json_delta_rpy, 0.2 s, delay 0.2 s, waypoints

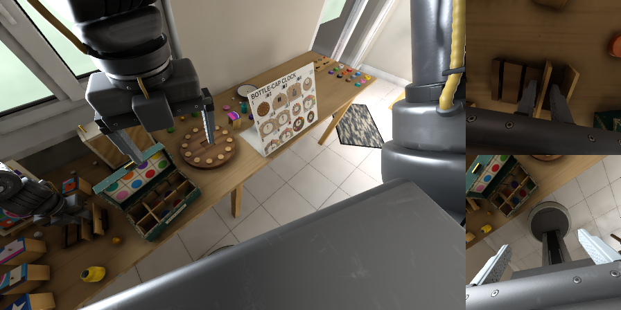R 317 5 445, 0 0 -100, 0 -100 0, 110. L 454 412 45, 0 0 -100, 13 -99 0, 23. Base. Head -20 54. Camera 118 -25 661, 55 -20 -81, -34 -94 0

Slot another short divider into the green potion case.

{"right": {"position": {"x": 0.4, "y": 0.2, "z": 0.0}}, "left": {"position": {"x": 0.6, "y": 0.8, "z": 1.4}, "rotation": {"roll": 0.1, "pitch": 0.3, "yaw": -0.2}, "grip": 0.00}, "base": {"forward": 0.2, "left": 0.0, "turn_left": 0.0}, "head": {"pan": 0.1, "tilt": 0.0}}
